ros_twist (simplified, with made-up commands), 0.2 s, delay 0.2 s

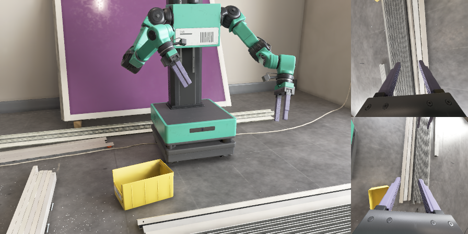R 487 -163 517, 37 42 -83, 91 -1 41, 50. L 623 191 377, 39 -26 -88, -91 1 -40, 51. Camera 1699 -517 791, -92 23 -31, 25 97 -2

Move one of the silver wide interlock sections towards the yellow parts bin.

right_twist: {linear: {x: 0.002, y: 0.001, z: -0.094}, angular: {x: 0.00, y: 0.00, z: 0.00}}
right_gripper: {position: 0.050}
left_twist: {linear: {x: 0.000, y: 0.001, z: -0.097}, angular: {x: 0.00, y: 0.00, z: 0.00}}
left_gripper: {position: 0.051}
